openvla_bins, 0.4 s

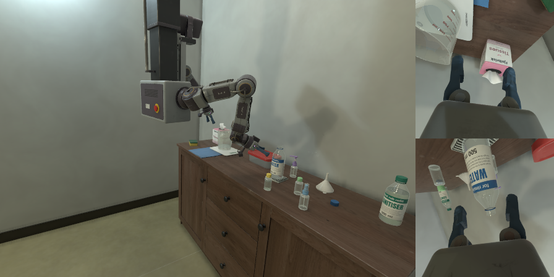R 305 69 1108, 86 48 14, -2 -25 97, 72. L 24 -137 1647, 30 86 42, -50 -23 83, 72. Base. Camera 1288, 4 -97 -25

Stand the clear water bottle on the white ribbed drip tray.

done
